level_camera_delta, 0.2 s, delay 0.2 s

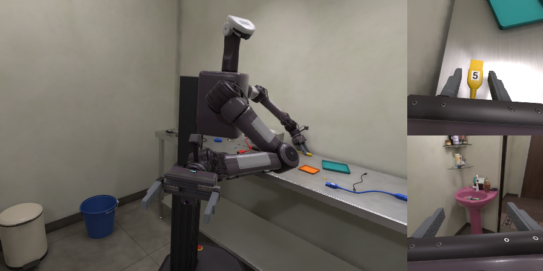R -37 249 391, -23 7 -97, -97 -2 23, 110. L 728 485 1512, 48 75 -46, -69 0 -72, 46. Base. Camera 506, 1 26 97, 100 -6 0

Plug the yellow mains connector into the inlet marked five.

R500500500 L503485497500500500506 B500500500
